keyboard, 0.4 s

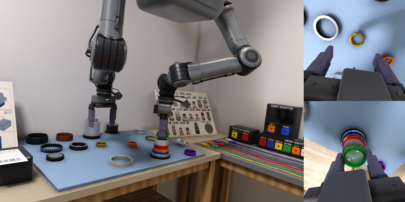R 67 221 975, 0 100 0, 14 0 99, 50. L -197 217 1024, 0 100 -1, 74 0 67, 92. Base. Camera 334, 1 10 100, 100 -9 0

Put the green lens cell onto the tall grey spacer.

R> x13 L> a42 r10 w82
